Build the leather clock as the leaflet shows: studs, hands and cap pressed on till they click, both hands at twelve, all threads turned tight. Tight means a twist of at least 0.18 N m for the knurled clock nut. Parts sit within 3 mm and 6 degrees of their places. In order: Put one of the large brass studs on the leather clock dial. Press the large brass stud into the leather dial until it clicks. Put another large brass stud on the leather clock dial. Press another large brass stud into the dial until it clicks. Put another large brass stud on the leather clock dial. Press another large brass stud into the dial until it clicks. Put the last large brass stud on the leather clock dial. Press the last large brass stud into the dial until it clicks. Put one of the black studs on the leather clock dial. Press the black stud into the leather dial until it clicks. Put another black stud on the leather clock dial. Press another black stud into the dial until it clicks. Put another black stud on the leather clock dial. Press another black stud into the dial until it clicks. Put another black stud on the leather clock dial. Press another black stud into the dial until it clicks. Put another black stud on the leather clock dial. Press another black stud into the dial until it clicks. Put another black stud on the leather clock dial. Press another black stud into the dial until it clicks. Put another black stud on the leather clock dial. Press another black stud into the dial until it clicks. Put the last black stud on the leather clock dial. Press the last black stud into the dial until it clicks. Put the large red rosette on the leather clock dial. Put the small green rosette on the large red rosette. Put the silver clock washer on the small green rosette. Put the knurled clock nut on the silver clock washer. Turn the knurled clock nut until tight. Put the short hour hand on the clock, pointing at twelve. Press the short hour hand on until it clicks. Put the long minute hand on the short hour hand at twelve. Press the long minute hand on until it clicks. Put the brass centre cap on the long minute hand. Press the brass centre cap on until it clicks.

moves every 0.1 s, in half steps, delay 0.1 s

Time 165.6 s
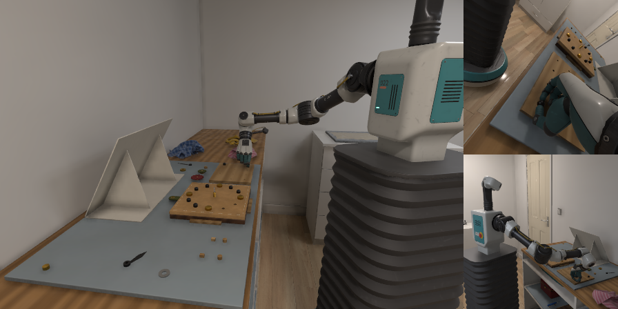C517 R519604549500600500493500400003t518533606i518559608m506544567r490540560l479539554e588536545

R500468493m500500497r500501498l500501498
R497454483
R486454457501498498500m500501498r499501498l500501499
R473470419499494497500
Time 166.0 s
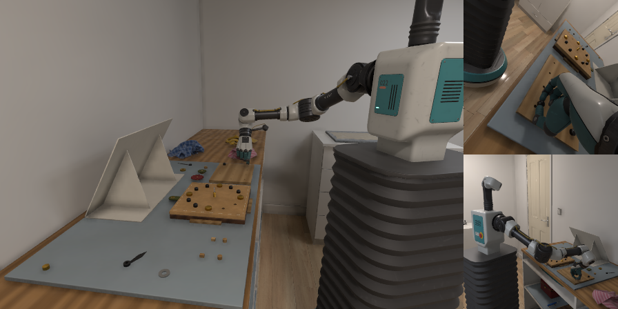C517 R518599548500600500493500400003t518533606i518559608m506544564r490541557l479541552e590532548

R462486385
R457488367498494499500r500502499
R461484362
R467482359
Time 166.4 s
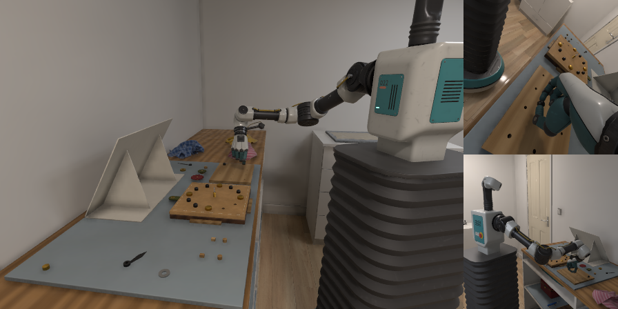C517 R512595529501600499496500400003t518533606i518559608m506545563r490542556l478541551e587539543

R476484361499498502500
R482486359
R485488359498500503500
R486490357499502504500
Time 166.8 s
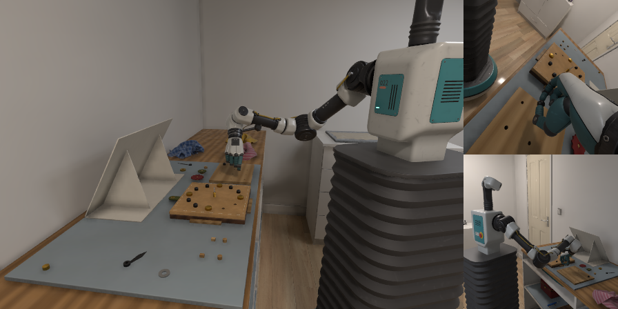C517 R506592502501600499498499400003t518533606i518559608m506545563r490543556l478541551e581553529

R485492359499502504500
R485494359499502504500
R487496358
R491498356
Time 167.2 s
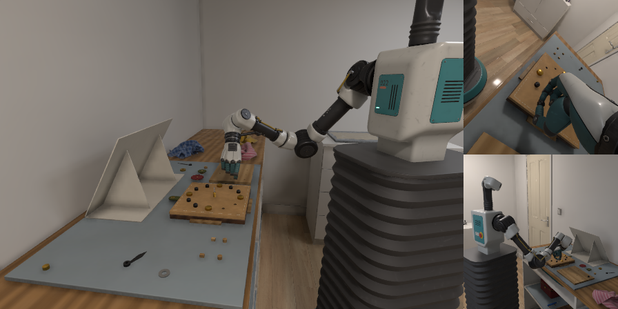C517 R502591474498600498497498400003t518533606i518559608m506545563r490543556l478541551e576566506

R497498362500496500500
R503500379503492499500
R506502405504492498500
R508508435502494497500
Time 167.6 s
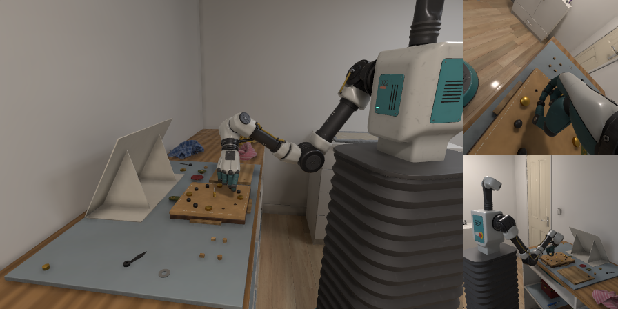C517 R501591450498600498498498400003t518533606i518559608m506545563r490543556l478541551e572570477

R505512465
R503512485
R502508497i501493496
hold
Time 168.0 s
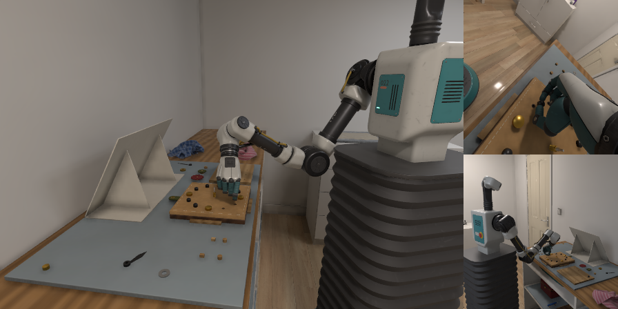C517 R501594439500600500501500400003t518533606i518559608m506545563r490543556l478541551e572570467

hold
hold
R502506497
R505514496
